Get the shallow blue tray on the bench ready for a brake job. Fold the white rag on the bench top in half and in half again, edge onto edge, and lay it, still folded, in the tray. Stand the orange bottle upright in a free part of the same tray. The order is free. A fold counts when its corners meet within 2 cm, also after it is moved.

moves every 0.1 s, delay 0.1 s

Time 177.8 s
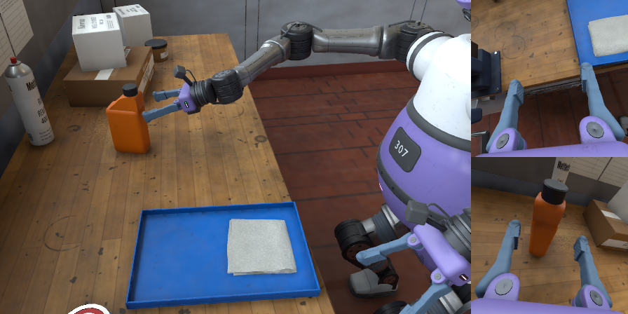C537 R437630475405531507508500600095e543605533 L549630334430571490486500599100e661600307

R464513501500502499500e497497458
R472509501500502500500e499501461
R482507501e500502469
R491503500
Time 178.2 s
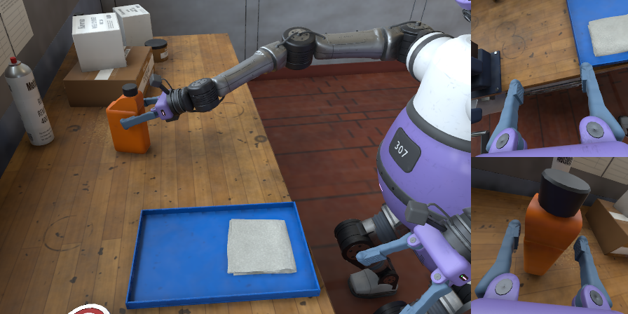C537 R423636476406532511511500599095e542605512 L549630334430571490486500599100e661601307

hold
hold
R499500500500500500460
R499500500500500501460
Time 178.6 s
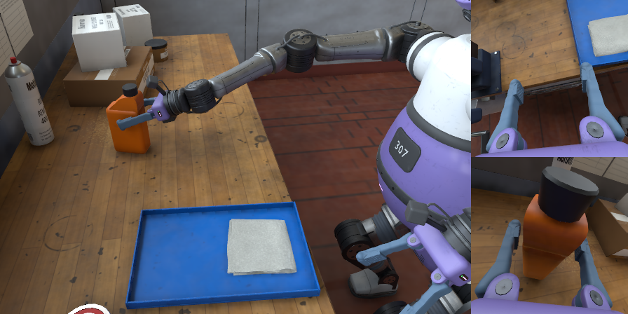C537 R422636476406531511511500599095e542605511 L549630334430571490486500599100e661600307

R500500500500500500460
R501500500500500500464
R500500501
hold
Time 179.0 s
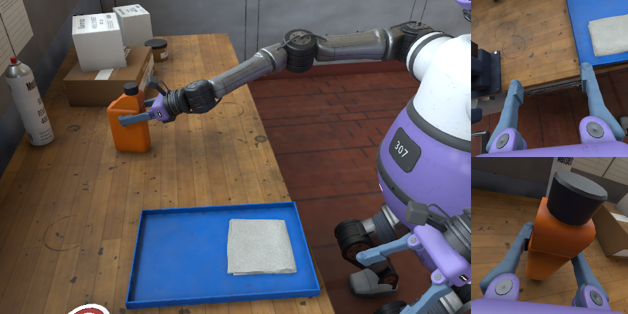C537 R422636476406531511511500599053e542605511 L549630334430571490486500599100e661600307

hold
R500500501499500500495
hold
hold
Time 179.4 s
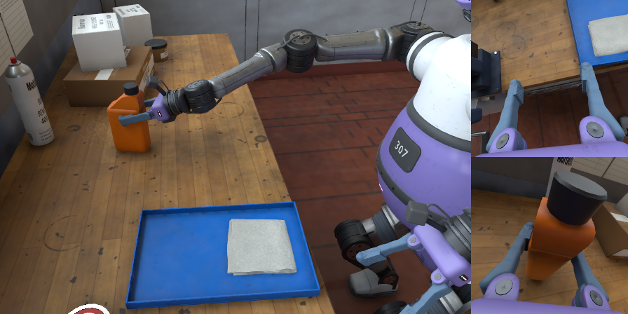C537 R422636476405531511511500599053e542605511 L549630334430571490486500599100e661600307

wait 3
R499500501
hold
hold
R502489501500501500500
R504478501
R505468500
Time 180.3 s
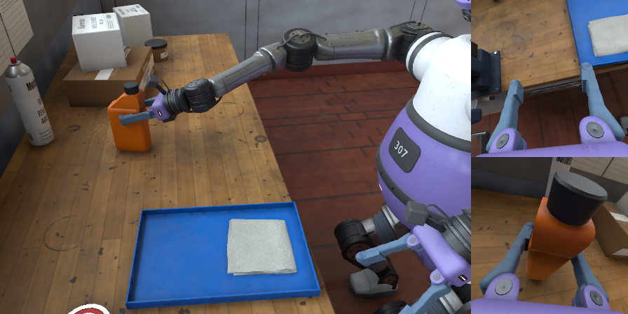C537 R422634476406531512512500599054e542604512 L549630334430571490486500599100e661600307

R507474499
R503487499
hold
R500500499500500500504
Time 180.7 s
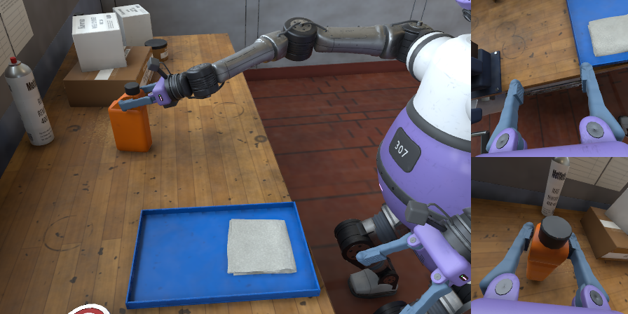C537 R424625476406531512512500599054e542598516 L549630334430571490486500599100e661600308

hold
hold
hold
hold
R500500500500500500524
